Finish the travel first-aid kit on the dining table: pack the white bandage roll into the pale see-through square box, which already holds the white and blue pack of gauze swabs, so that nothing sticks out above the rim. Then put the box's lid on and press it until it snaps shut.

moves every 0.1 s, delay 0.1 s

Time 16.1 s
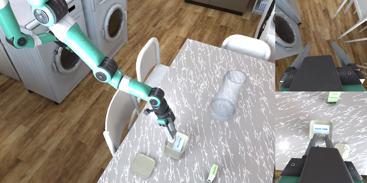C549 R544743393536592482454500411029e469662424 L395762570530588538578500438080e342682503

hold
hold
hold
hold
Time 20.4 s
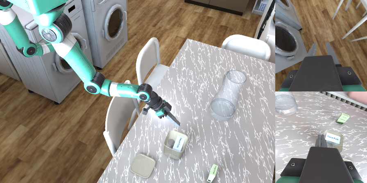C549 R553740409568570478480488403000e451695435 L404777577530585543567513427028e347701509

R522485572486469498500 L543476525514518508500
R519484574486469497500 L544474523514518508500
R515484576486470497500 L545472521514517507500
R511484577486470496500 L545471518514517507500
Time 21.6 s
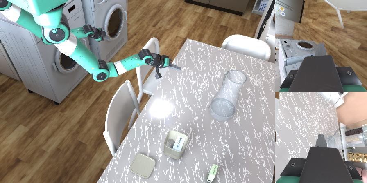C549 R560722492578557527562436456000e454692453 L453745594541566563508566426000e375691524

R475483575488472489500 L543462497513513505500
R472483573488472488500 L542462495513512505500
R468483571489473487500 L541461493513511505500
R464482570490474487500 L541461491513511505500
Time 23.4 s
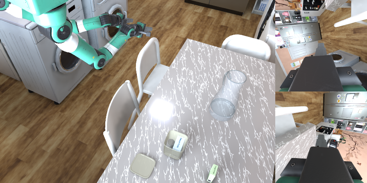C549 R522705560555543572527410533000e448690472 L492705584558543570473590467000e399673522

B500500481
B500500473
B500500466
B500500458
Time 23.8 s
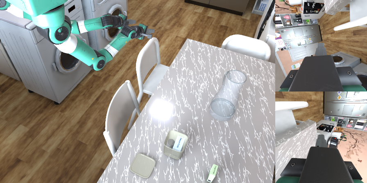C549 R526705554559543569529410532000e448690468 L498705579561543567472590468000e402673521

B500500451
B500500444
B500500439
B500500433
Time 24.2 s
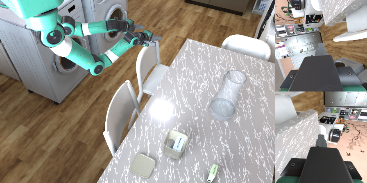C549 R536705533567543560533410528000e447690460 L511705562569543558468590472000e408673518

B500500428
B500500423
B500500420
B500500417
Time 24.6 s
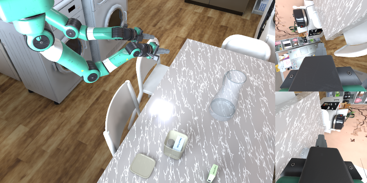C549 R545705501578543545538410520000e442690447 L526705534580543543463590479000e417673512

B500500415
B500500413
B500500412
B500500412
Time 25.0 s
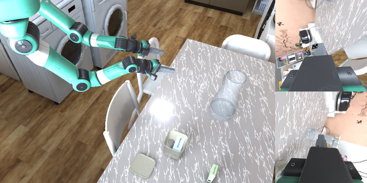C549 R546705455588543522542410509000e432690430 L538705492588543519458590490000e427673499

B500500413
B500500415
B500500417
B500500419
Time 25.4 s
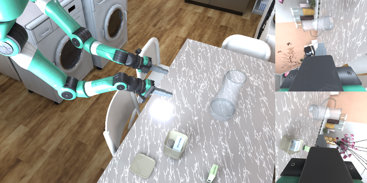C549 R538705420590543503543410500000e423690421 L538705458590543500457590500000e431673491

B500500423
B500500427
B500500432
B500500438
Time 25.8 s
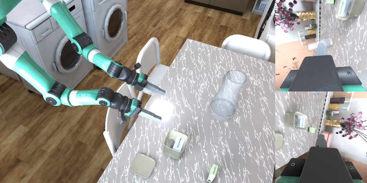C549 R522705386589543482542410490000e410690413 L531705423588543480458590509000e434673479

B500500444
B500500450
B500500457
B500500465
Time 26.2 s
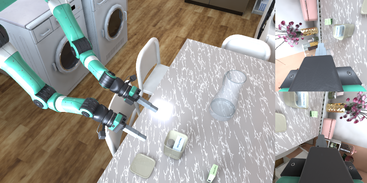C549 R506705364585543468539410484000e400690410 L520705399583543465460590516000e434673471

B500500472
B500500480
B500500488
B500501496
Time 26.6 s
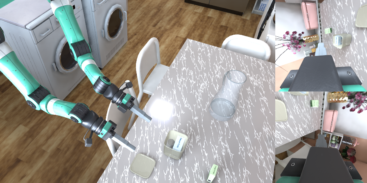C549 R496705354581543461538410480000e394690408 L513705388580543458462590519000e433673466

B501504499
B502506500
B502505500
hold
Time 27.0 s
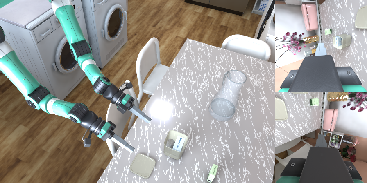C549 R496705354581543460538410480000e395690409 L514705388580543457462590520000e434673467

hold
hold
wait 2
R500502500 L500502500
R500506500e500506500 L500506500e500506500
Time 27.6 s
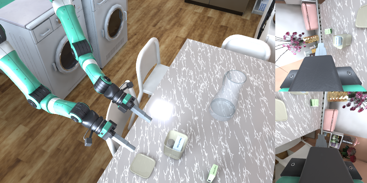C549 R497705354581543460538410480000e395690410 L514705388580543457462590520000e435673467

R500512500e500512500 L500512500e500512500
R500518500e500519500 L500518500e500519500
R500522500e500522500 L500522500e500523500
R500526500e500525500 L500526500e500524500
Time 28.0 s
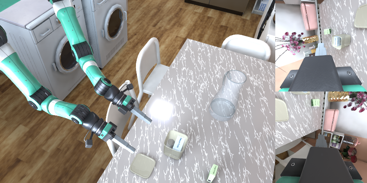C549 R497709354581543460538410480000e395693410 L514708388580543457462590520000e435676467

R500531500e499526501 L500531500e500524499
R500531500e499526501 L500531500e500524499
R500528500e500526500 L500528500e500525500
R500524500e500525500 L500524500e500526500
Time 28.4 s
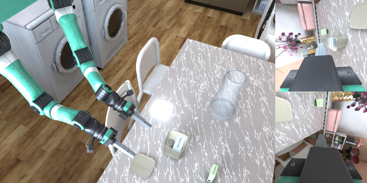C549 R497719354581543460538410480000e395702410 L514719388580543457462590520000e435685467

R500524500e500525500 L500525500e500525500
R500525500e500525500 L500525500e500524500
R500525500e500525500 L500524500e500524500
R500523500e500525500 L500523500e500525500
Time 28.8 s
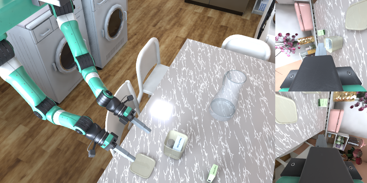C549 R497728354581543460538410480000e395711410 L514728388580543457462590520000e435694467

R500524500e500525500 L500525500e500525500
R500524500e500525500 L500525500e500525500
R500526500e500525500 L500525500e500524500
R500524500e500524500 L500524500e500524500
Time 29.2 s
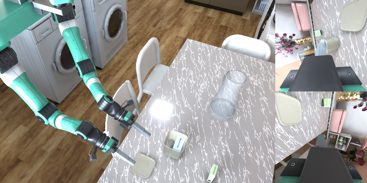C549 R497737354581543460538410480000e395720410 L514737388580543457462590520000e435703467

R500523500e500524500 L500523500e500524500
R500523500e500524500 L500524500e500524500
R500523500e500524500 L500523500e500524500
R500524500e500524500 L500524500e500524500
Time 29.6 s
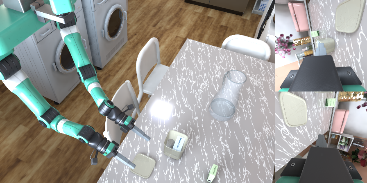C549 R497746354581543460538410480000e395729410 L514746388580543457462590520000e435712467

R500524500e500524500 L500524500e500524500
R500524500e500524500 L500524500e500524500
R500524500e500524500 L500524500e500524500
R500524500e500524500 L500523500e500524500
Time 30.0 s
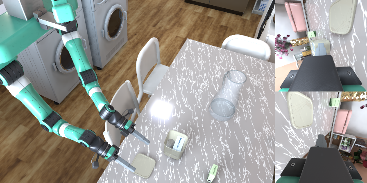C549 R497754354581543460538410480000e395738410 L514754388580543457462590520000e435720467

R500524500e500524500 L500524500e500524500
R500524500e500524500 L500523500e500524500
R500523500e500524500 L500523500e500524500
R500520500e501524500 L500520500e500525500
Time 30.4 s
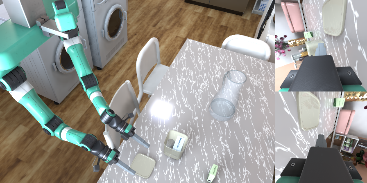C549 R497763354581543460538410480000e395746410 L514763388580543457462590520000e435729467

R500515500e501521499 L500516500e500522500
R500509500e501514500 L500510500e500515500
hold
hold
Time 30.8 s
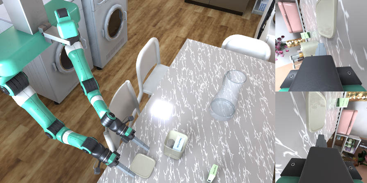C549 R497769354581543460538410480000e395754410 L514769388580543457462590520000e435737467

R500501500
hold
hold
hold
R499499497501500502500 L499499495501500502500
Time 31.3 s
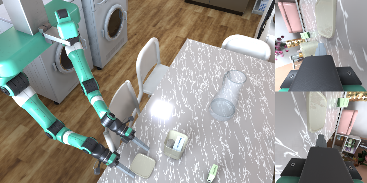C549 R497769354581543460538410480000e395754410 L514769388580543457462590520000e435737467

R499499495502500504500 L498499492502500504500
R500504496503500506500 L498504491503501506500
R501511499503500506500 L498511493503500506500
R502511504 L497511495502500505500
